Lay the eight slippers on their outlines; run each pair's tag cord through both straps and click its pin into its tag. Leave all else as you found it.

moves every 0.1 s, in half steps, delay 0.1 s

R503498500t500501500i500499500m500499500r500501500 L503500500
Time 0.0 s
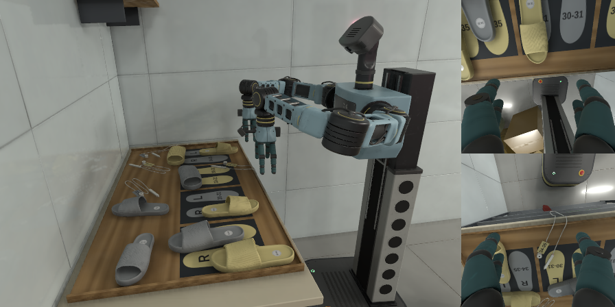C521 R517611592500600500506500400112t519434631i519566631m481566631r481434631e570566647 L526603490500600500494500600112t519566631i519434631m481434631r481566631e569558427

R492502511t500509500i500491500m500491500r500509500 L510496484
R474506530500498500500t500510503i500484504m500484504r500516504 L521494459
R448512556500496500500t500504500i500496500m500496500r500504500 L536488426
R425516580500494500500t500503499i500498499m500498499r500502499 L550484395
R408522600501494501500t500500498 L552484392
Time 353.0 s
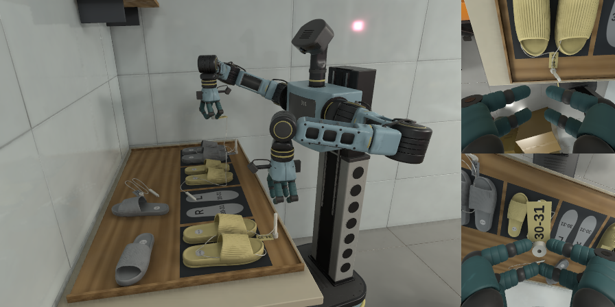C521 R477581549500600500545500411016t519485610i519518609m481506607r481494607e495544621 L532609434500600500489500599018t519517609i519483609m481483609r481516609e608565430

B497510470
B496513461
B495515452
B495518444
B494520437
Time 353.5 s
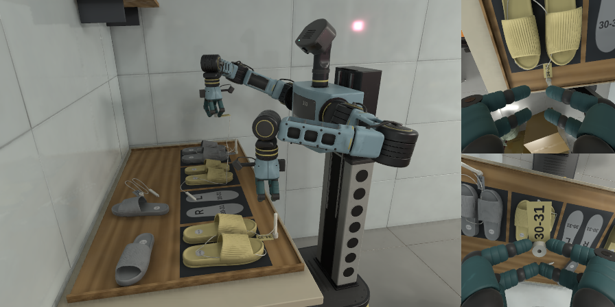C521 R480581558500600500534500406016t519485610i519518609m481506607r481494607e506544628 L521610438500600500501500600018t519517609i519483609m481483609r481516609e595565424

B494522432
B494523427
B493525423
B493526419
B493526417
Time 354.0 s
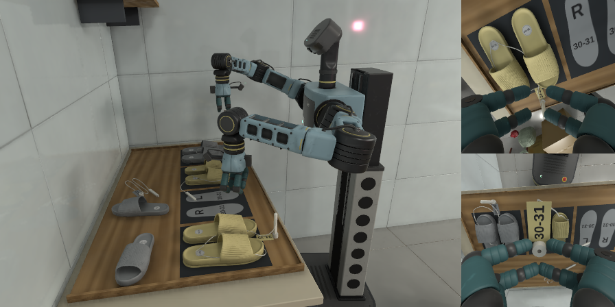C521 R490581577500600500508500400016t519485610i519518609m481506607r481494607e533544638 L498610450500600500527500596018t519517609i519483609m481483609r481516609e567565418

B493526417
B493526418
B493526420
B493525423
B493523426
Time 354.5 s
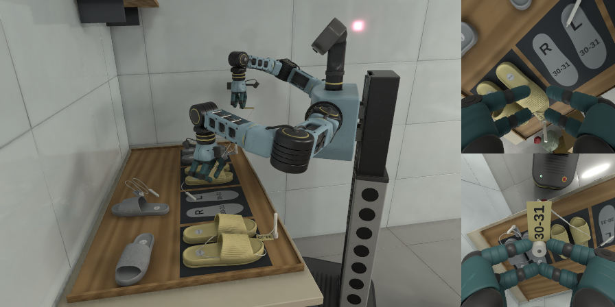C521 R505581594500600500481500402016t519485610i519518609m481506607r481494607e567544640 L479610470500600500552500585018t519517609i519483609m481483609r481516609e533565420

B494522431
B494520437
B495518444
B496515452
B496513460
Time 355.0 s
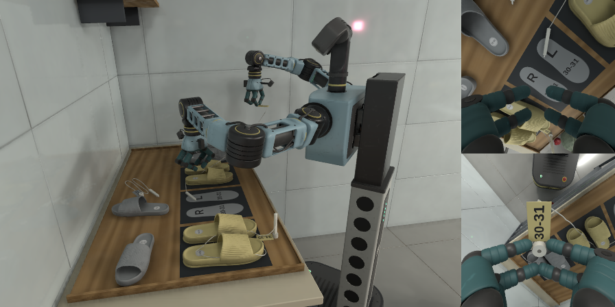C521 R525581605500600500455500411016t519485610i519518609m481506607r481494607e594544634 L466610493500600500574500568018t519517609i519483609m481483609r481516609e507565429

B497510469
B498507478
B499503488
hold
hold
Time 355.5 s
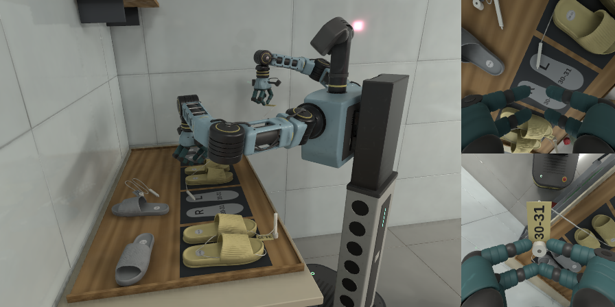C521 R533581608500600500445500416016t519485610i519518609m481506607r481494607e605544629 L462610503500600500580500560018t519517609i519483609m481483609r481516609e496565435

hold
hold
hold
hold
hold
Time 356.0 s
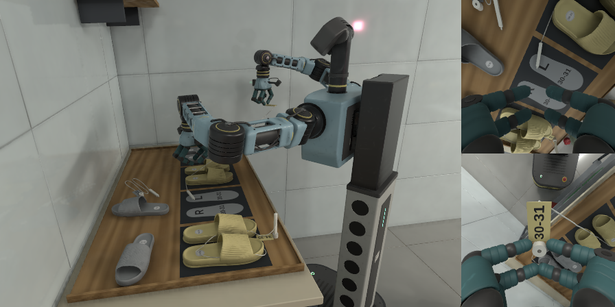C521 R533581608500600500445500416016t519485610i519518609m481506607r481494607e605544629 L463610503500600500580500560018t519517609i519483609m481483609r481516609e497565435

hold
hold
hold
hold
L503520497
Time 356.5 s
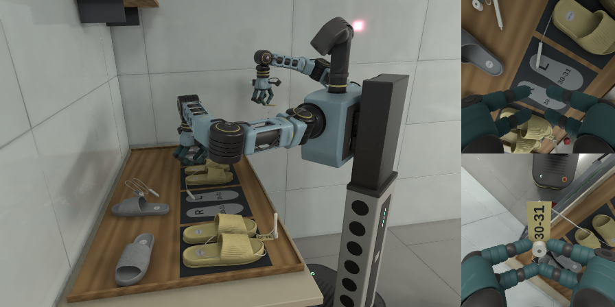C521 R533581608500600500445500416016t519485610i519518609m481506607r481494607e605544629 L463610503500600500580500560018t519517609i519483609m481483609r481516609e497565435

L501544496
L501576493
L501592493
L503588494
L503568497
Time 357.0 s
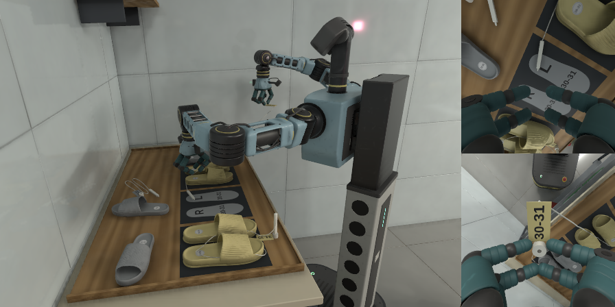C521 R533581608500600500445500416016t519485610i519518609m481506607r481494607e605544629 L462620502500600500580500560018t519517609i519483609m481483609r481516609e497567434

L504540499
L503518500
hold
hold
hold
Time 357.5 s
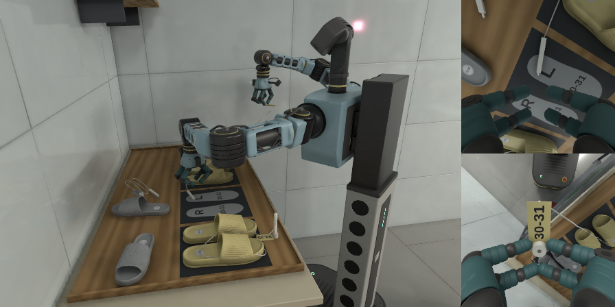C521 R533581608500600500445500416016t519485610i519518609m481506607r481494607e605544629 L462629502500600500580500560018t519517609i519483609m481483609r481516609e497568434

L500516503501510501500
L497538506501520501500
L494562506501524501500
Rt500505496 L494576506500522500500
L497572503
L501560501
